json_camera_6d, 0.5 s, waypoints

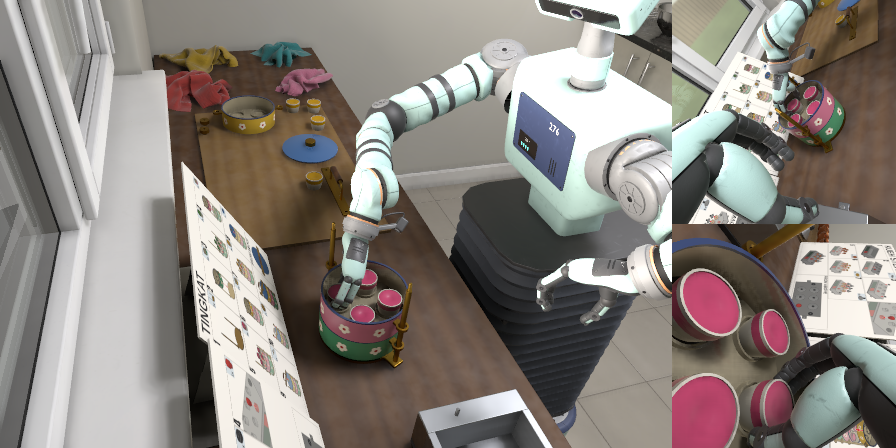R 9 128 960, -35 72 60, -9 61 -79, 40, tips 12 11 104, 18 63 105, 3 63 105. L 318 116 720, -13 75 65, 86 41 -31, 38, tips 13 -14 104, 18 -65 105, 4 -65 105. Base. Camera 796, 5 -78 -62
{"right": {"position": [0.009, 0.128, 0.960], "rotation": [0.931, 0.332, 0.151, -0.090, 0.611, -0.787], "gripper": 0.040, "thumb": [0.012, 0.011, 0.104], "index": [0.018, 0.063, 0.105], "middle": [0.003, 0.063, 0.105]}, "left": {"position": [0.318, 0.116, 0.720], "rotation": [0.499, -0.521, 0.693, 0.857, 0.414, -0.306], "gripper": 0.038, "thumb": [0.013, -0.014, 0.104], "index": [0.018, -0.065, 0.105], "middle": [0.004, -0.065, 0.105]}, "base": [0.000, 0.000, 0.000]}

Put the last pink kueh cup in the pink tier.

{"right": {"position": [0.011, 0.083, 0.924], "rotation": [0.931, 0.331, 0.155, -0.088, 0.613, -0.785], "gripper": 0.054, "thumb": [0.012, 0.005, 0.104], "index": [0.018, 0.071, 0.105], "middle": [0.003, 0.071, 0.105]}, "left": {"position": [0.318, 0.117, 0.720], "rotation": [0.499, -0.521, 0.693, 0.858, 0.413, -0.307], "gripper": 0.038, "thumb": [0.013, -0.014, 0.104], "index": [0.018, -0.065, 0.105], "middle": [0.004, -0.065, 0.105]}, "base": [0.000, 0.000, 0.000]}
